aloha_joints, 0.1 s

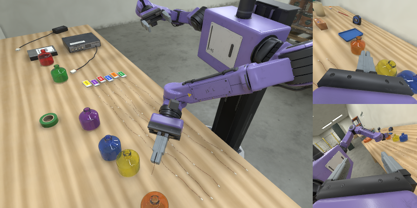R joints 145 109 49 131 141 75 -69, 346 -198 1103, 4 100 -7, 95 -6 -31, 94. L joints 125 39 38 109 11 101 92, 611 352 941, 63 68 -38, 73 -68 1, 2. Torso joints 663. Camera 750 636 1403, -33 -69 -64, -91 42 2
[2.177, 0.689, 0.661, 1.894, 0.188, 1.771, 1.610, 0.02, 2.530, 1.898, 0.858, 2.291, 2.452, 1.302, -1.196, 1.00, 0.663]

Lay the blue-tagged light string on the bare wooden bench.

[2.176, 0.689, 0.660, 1.893, 0.188, 1.770, 1.609, 0.00, 2.530, 1.898, 0.859, 2.292, 2.452, 1.301, -1.196, 1.00, 0.663]
